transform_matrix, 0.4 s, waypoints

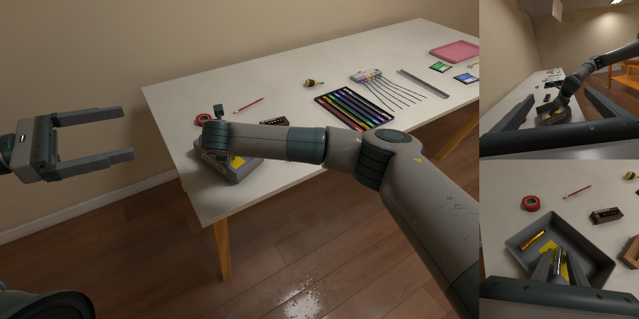R 647 184 31, 59 9 -80, 15 -99 0, 35. L 421 337 284, 64 -76 -12, -77 -64 -1, 128. Camera 130 22 605, 64 15 -75, 24 -97 0
right matrix: 0.793 0.151 0.590 0.647 0.122 -0.989 0.089 0.184 0.597 0.001 -0.802 0.031; gripper: 0.035
left matrix: 0.071 -0.768 0.636 0.421 -0.097 -0.640 -0.762 0.337 0.993 -0.008 -0.120 0.284; gripper: 0.128

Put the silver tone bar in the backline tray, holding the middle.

right matrix: 0.793 0.151 0.590 0.644 0.122 -0.989 0.089 0.183 0.597 0.002 -0.802 0.066
left matrix: 0.070 -0.768 0.636 0.421 -0.098 -0.640 -0.762 0.337 0.993 -0.009 -0.120 0.284
